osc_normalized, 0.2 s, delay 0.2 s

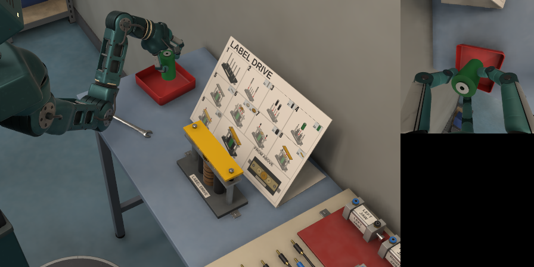R 611 183 138, 36 3 -93, -85 42 -31, 43, tips 0 -29 152, 26 15 152, -26 15 152. Base. Camera -194 -910 1263, 44 51 -74, 76 -65 1

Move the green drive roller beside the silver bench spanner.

[-0.271, 0.058, -0.038, 0.004, 0.021, 0.010, 0.62, 0.000, 0.000, 0.000, 0.000, 0.000, 0.000, 0.000, 0.000, 0.000, 0.000, 0.000, 0.000]
